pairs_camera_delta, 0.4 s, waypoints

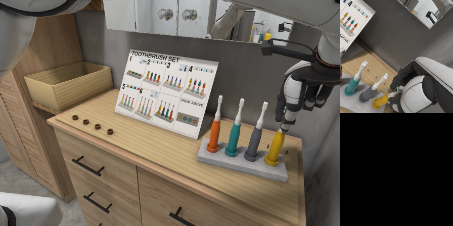R 312 20 515, 0 87 49, 41 -45 79, 20, tips 21 46 177, 33 87 178, 9 87 178, -14 57 94, -31 55 85. Camera 455, 2 -87 -49

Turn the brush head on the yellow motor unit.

rotation rx=+0.8 ry=-18.7 rz=-9.7 grip=+1 thumb thumb_x=+0 thumb_y=+0 thumb_z=-1 index index_x=+0 index_y=+1 index_z=+0 middle middle_x=+0 middle_y=+0 middle_z=+0 ring ring_x=+0 ring_y=+1 ring_z=-1 little little_x=+0 little_y=+0 little_z=+0
